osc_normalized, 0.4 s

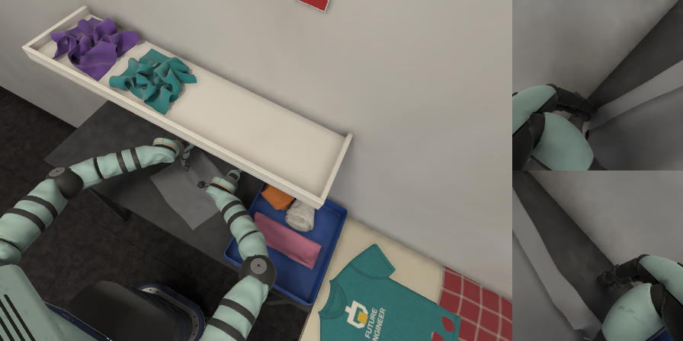R 659 -40 812, 5 0 -100, 100 0 5, 81, tips 13 -6 102, 18 89 104, 3 89 105. L 683 161 812, 3 0 -100, -100 0 -3, 81, tips 13 7 103, 18 -89 104, 4 -90 105. Base. Camera 268 -220 1776, 45 11 -89, 46 -88 12

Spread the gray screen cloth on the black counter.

[0.002, -0.001, 0.000, 0.000, 0.000, 0.000, -0.99, 0.000, 0.000, 0.000, 0.000, 0.000, 0.000, 0.000, 0.000, 0.000, -0.007, 0.003, 0.031, 0.000, -0.163, -0.002, -1.00, -0.004, 0.010, -0.006, 0.000, 0.000, 0.000, 0.000, 0.000, 0.000, 0.000, 0.000, 0.000]
